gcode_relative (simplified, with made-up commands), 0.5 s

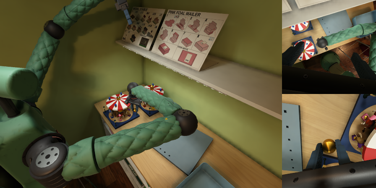R 701 -48 192, 0 0 -100, -30 96 0, 29. L 739 -29 829, 12 -33 -94, -71 -69 15, 110. Base. Camera 88 -685 968, 60 55 -58, 66 -75 -4

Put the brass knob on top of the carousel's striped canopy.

T1 G91 G1 X5.5 Y115.7 Z40.5 A0.0 B-0.2 C11.2 S0.5
T2 G91 G1 X-0.1 Y1.3 Z0.0
